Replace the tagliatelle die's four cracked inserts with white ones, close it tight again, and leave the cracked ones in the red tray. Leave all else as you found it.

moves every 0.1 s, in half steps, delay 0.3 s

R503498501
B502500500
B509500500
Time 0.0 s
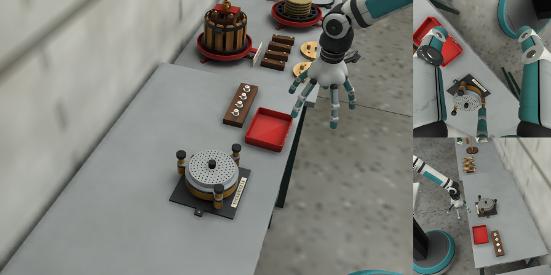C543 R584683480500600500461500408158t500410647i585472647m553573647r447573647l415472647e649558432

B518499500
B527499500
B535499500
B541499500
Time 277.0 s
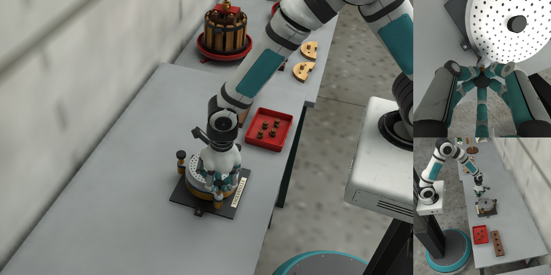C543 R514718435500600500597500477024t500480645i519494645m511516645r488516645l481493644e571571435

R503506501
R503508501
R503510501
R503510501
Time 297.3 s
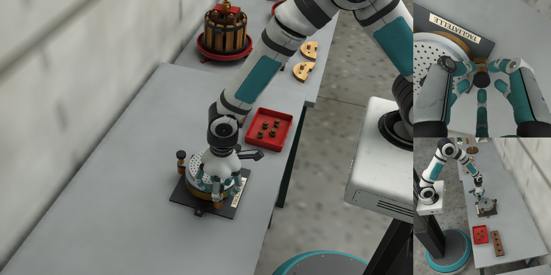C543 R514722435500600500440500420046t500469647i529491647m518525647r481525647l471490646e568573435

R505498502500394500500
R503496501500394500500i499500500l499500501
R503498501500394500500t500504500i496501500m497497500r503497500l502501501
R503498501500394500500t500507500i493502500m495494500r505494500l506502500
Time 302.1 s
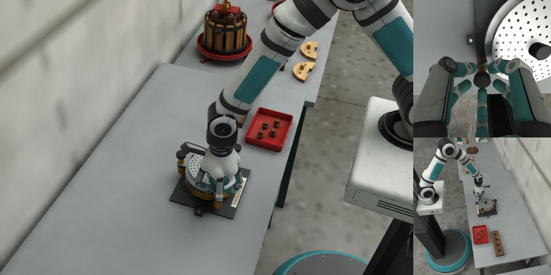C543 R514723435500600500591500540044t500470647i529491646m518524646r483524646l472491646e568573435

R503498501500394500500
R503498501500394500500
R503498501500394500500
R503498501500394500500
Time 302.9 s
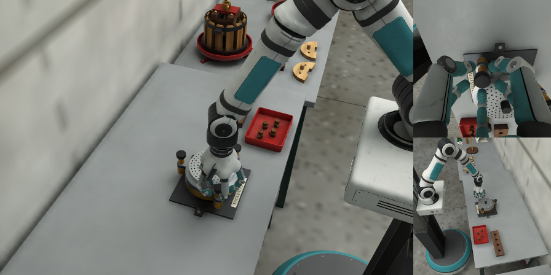C543 R514723435500600501459499591046t500469647i529491646m518525646r482525646l471491646e568573435

R503498501500392500500
R504498503500394500500
R504498503500394500500
R503498501500394500500
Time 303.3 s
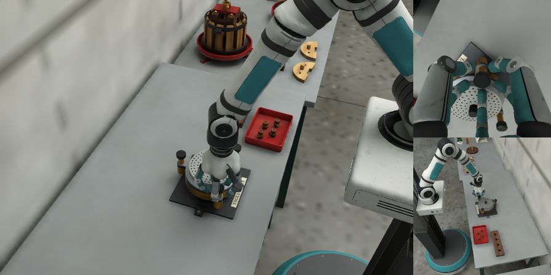C543 R514723435500600500406499534046t500469647i529491646m518525646r482525646l471491646e568573435

R501498502500394500500
R501498502500394500500
R503498501500394500500
R503498501500394500500
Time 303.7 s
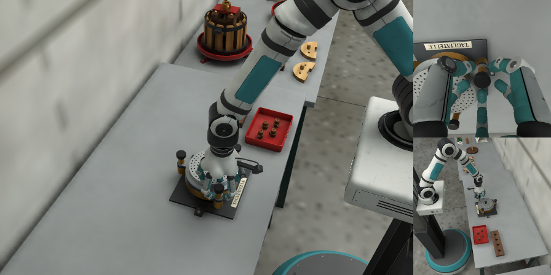C543 R514723435500600500409500458046t500469647i529491646m518525646r482525646l471491646e568573435

R503498501500394500500
R503498501500394500500
R503498501500392500500
R503498501500392500500
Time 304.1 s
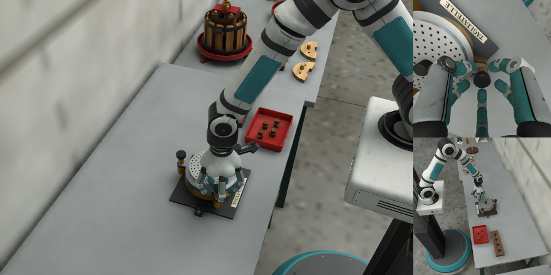C543 R514722435500600500466500406046t500469647i529491646m518525646r482525646l471491646e568573436

R503498501500394500500
R503498501500394500500
R503498501500394500500t500502500i499500500m499499500r500499500l500500501
R503498501500394500500t500506500i496501500m497496500r502497500l504501500
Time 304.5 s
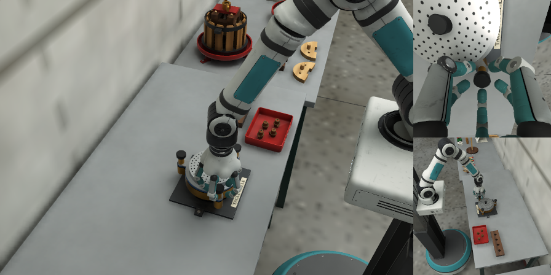C543 R514722435500600500544500410046t500469647i529491646m518525646r482525646l471491646e568573436

R503498501498398501500t500509500i493502500m495493500r504494500l507502500
R503498501498434501500t500505500i490503500m494491500r506492500l510503500
R504498503501474502500t500505500i496502500m497496500r503497500l504501500
Rt500504500i495502500m497496500r503496500l505501500
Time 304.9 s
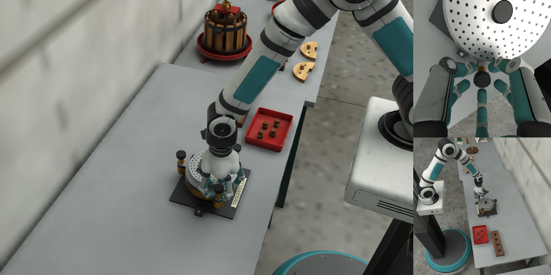C543 R514722435501600500594499467038t500474647i526491646m516522647r484522646l473491646e568573435

Rt500503498i497501498m497497498r502498498l504501498
R503498501500506500500t500508496i489504495m493490494r507491495l511504495
R503498501500540500500t500512493i483505490m489485489r510486490l517506490
R503496501498580501500t500514492i481506489m488483488r511484489l519506489
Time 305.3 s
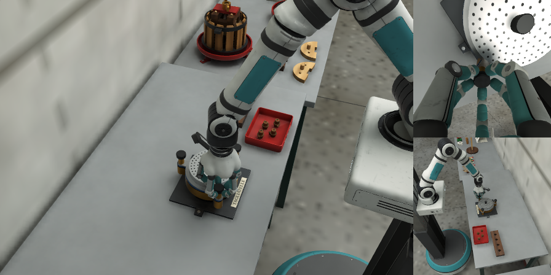C543 R514722435500600500597500478028t500478647i521493647m513517647r487518646l479493647e568573435

R503496501498602501500
R503496501500606500500t500515491i480508487m486482486r512482488l521506487
R503496501500606500500t500517490i477509484m484480484r513480485l524507484
R503496501500606500500t500519489i475509483m483478482r514478484l526507483
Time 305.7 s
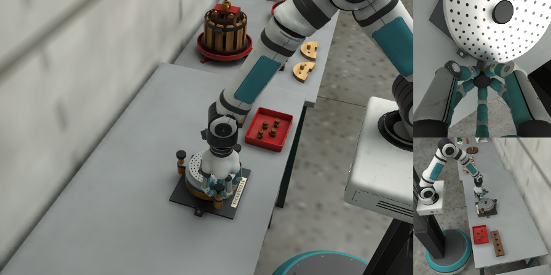C543 R514723435500600500575500434024t500480646i519493646m512516646r489517645l480494646e568573436

R503494501500606500500
R503494501500604500500
R503494501500606500500
R503494501500606500500
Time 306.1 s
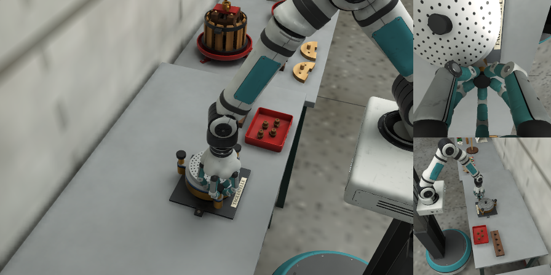C543 R514723435500600500507500400024t500480646i519493645m512516645r489516645l481494645e568573435

R503496501500606500500
R503494501500606500500
R503494501500606500500
R503496501500606500500
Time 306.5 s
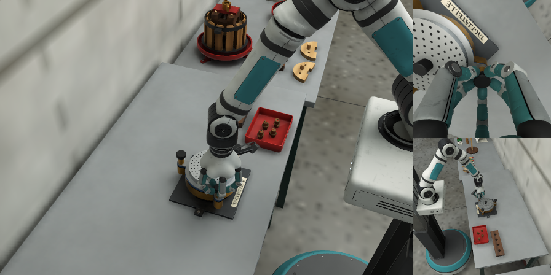C543 R514723435500600500434500425024t500480646i519493645m512516645r489516645l481494645e568573435

R503494501500598500500
R503494501500580500500i476510483l526506483
R503494501501562502500
R503494501501554502500
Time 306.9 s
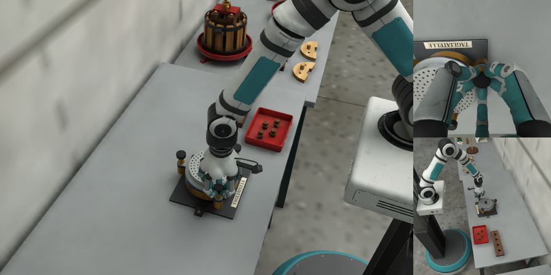C543 R514723435500600500400500491024t500480646i519493645m512516645r489516645l481494645e568573435

R503494501498552501500
R503494501498552501500
R503494501500552500500
R503494501500552500500
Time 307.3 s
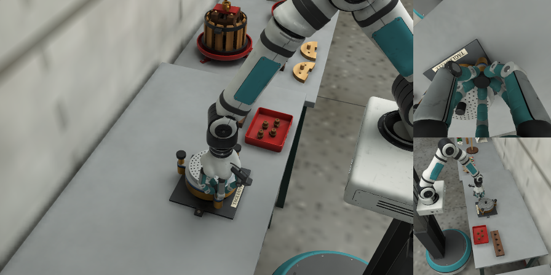C543 R514723435500600500406500534024t500480646i519493645m512515645r489516645l481494645e568573435

R503494501500554500500
R503494501500554500500i476511483m482480482r512478484l526504483
R503494501500552500500
R503494501500552500500
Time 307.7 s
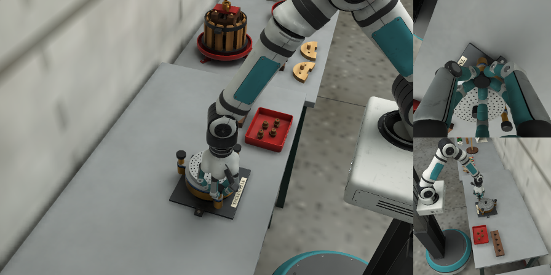C543 R514723435500600500426500567024t500480645i519493645m513515645r490517645l481495645e568573435

R503494501500554500500
R503494501500554500500i476513483m480480482r511477484l526503483
R503494501501550502500
R503494501501538502500i477514483r510476484l526501483
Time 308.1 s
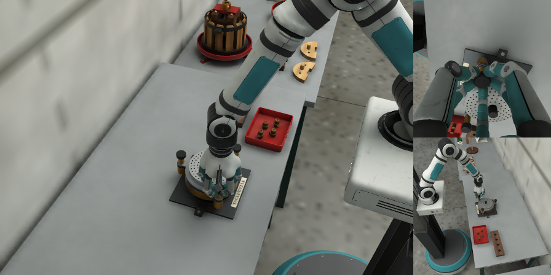C543 R514723435501600500456500590024t500480645i518492645m513515645r490517645l481495645e568574435

R503494501500526500500
R503494501500520500500
R503494501500518500500i477515483m478482482r509476484l527499484
R503494501500518500500
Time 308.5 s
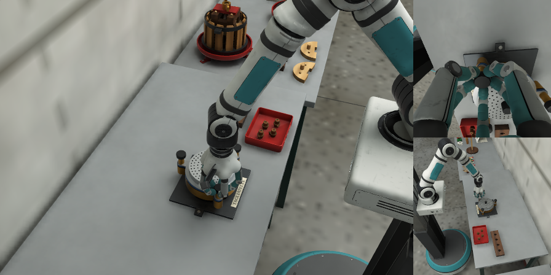C543 R514723435500600500482500598024t500480645i518492645m514514645r491517645l481496645e568573435

R503494501500520500500
R503494501500522500500t501518489i477516483r508475484l527498484
R503494501500520500500
R503494501500520500500t501518489i478517483m477483482r507475484
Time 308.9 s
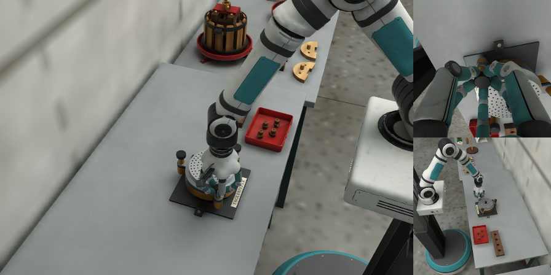C543 R514723435500600500494500600024t500480645i518492645m514514645r491517645l481496645e568573435

R503494501500520500500
R503494501500522500500t501518489i478518482r507474484l527497483
R503494501500522500500
R503494501500520500500t501518489m476483482l528496483
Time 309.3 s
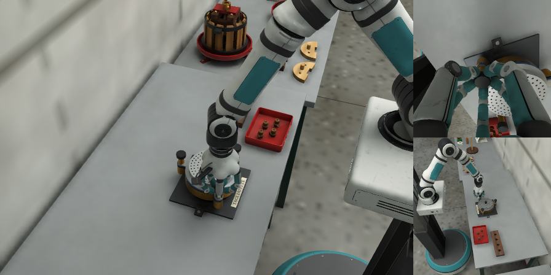C543 R514723435500600500507500600024t500480645i518492645m514514645r491517645l481496645e568574435

R503498501500496500500
hold
Rt501518489i478519482m476483482r506474484l528496483
hold
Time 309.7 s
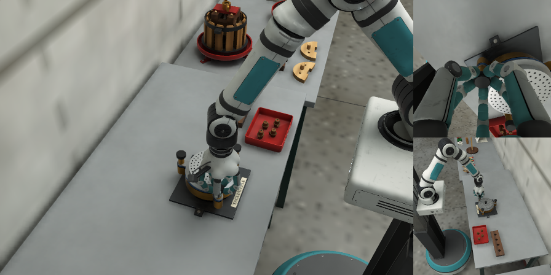C543 R514723435500600500513500599023t500480645i518493645m513515645r490517645l481495645e568574435

hold
Rt501513493i483513488m484486488r506481489l521499489
Rt500504498i495504497m495496497r502494497l506499497
Rt500499500i501500500m500501500r499500500l500499500
Rr499500500l500499500
Rt500499500m500501500r499500500l500499500
Ri500501500l500499500
Rt500497499i503500499m501502499r498502499l497499499
